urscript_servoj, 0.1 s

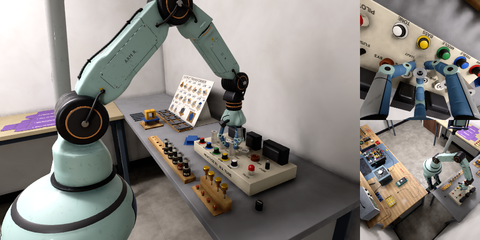R joints -6 34 99 -2 41 -80, 496 48 100, -1 -2 -100, 5 100 -2, 20, tips 0 -18 145, 16 9 145, -15 9 144. Torso joints 285. Base. Camera -5 -586 493, 38 86 -33, 91 -42 -5
servoj([-0.1000, 0.5860, 1.7222, -0.0401, 0.7240, -1.3908])
rq_move(220)
set_thumb([0.000, -0.018, 0.145])
set_index([0.016, 0.009, 0.145])
set_middle([-0.015, 0.009, 0.144])
set_torso([0.285])
set_base([0.000, 0.000, 0.0000])

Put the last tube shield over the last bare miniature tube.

servoj([-0.1002, 0.5813, 1.7222, -0.0402, 0.7322, -1.3921])
rq_move(214)
set_thumb([0.000, 0.011, 0.126])
set_index([-0.020, -0.011, 0.115])
set_middle([0.020, -0.012, 0.114])
